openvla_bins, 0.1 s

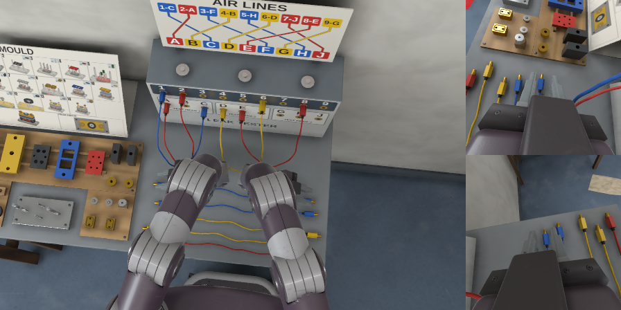R 212 120 1443, 72 27 63, -11 95 -28, 27. L -205 75 1457, -72 12 68, 11 -95 28, 27. Base. Camera 1487, 0 -28 -96

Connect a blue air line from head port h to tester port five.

128 131 137 128 128 128 74 128 131 137 130 130 127 74 128 128 128
